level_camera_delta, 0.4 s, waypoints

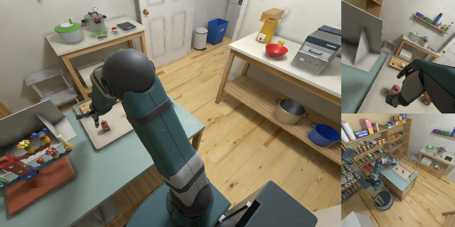R -378 622 502, -26 96 -10, -45 -3 89, 36, tips 15 12 125, 15 82 126, 6 43 74. Base. Head -40 49. Camera 776, 0 75 66, 100 0 0

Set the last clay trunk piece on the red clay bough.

R511550555499505495500t500500500i500501500m500500500 B500500500
